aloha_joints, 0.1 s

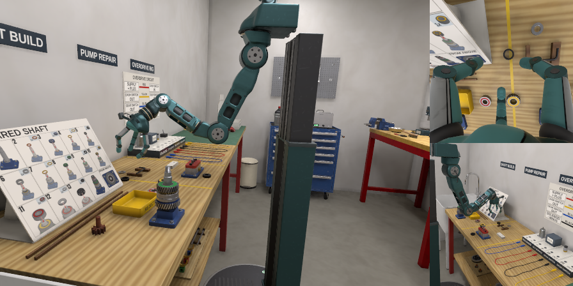R joints -2 17 107 28 -75 138, 571 68 134, 33 4 -94, -67 -69 -26, 73, tips 0 -45 153, 39 22 152, -39 22 152. Torso joints 748. Base. Camera 209 1095 381, 1 -98 -19, -100 -2 4
[-0.029, 0.292, 1.875, 0.490, -1.302, 2.411, 0.50, 0.000, -0.045, 0.153, 0.039, 0.022, 0.152, -0.039, 0.022, 0.152, 0.748, 0.000, 0.000, 0.000]

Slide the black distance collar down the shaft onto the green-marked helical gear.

[0.049, 0.346, 1.692, 0.505, -1.218, 2.353, 0.50, 0.000, -0.045, 0.153, 0.038, 0.022, 0.152, -0.039, 0.022, 0.152, 0.748, 0.000, 0.000, 0.000]
